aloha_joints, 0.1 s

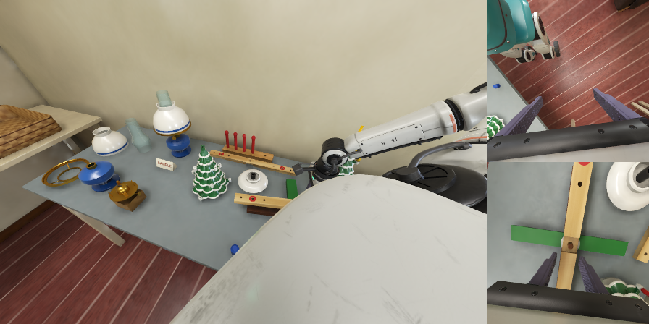R joints 45 114 -88 130 -104 49 -14, 186 -467 71, 0 0 -100, 59 -80 0, 56. L joints 3 131 16 128 134 -79 38, 300 300 361, 0 0 -100, 0 100 0, 128. Torso joints 391. Base. Head -46 43. Camera 128 -59 605, 51 -52 -68, -72 -70 0
[0.059, 2.284, 0.279, 2.232, 2.333, -1.377, 0.666, 1.00, 0.779, 1.990, -1.536, 2.276, -1.818, 0.847, -0.251, 0.43, 0.391, 0.000, 0.000, 0.000, -0.799, 0.752]

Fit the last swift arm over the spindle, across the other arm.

[0.059, 2.283, 0.278, 2.232, 2.333, -1.378, 0.666, 1.00, 0.784, 2.003, -1.518, 2.283, -1.796, 0.864, -0.264, 0.43, 0.391, 0.000, 0.000, 0.000, -0.799, 0.752]
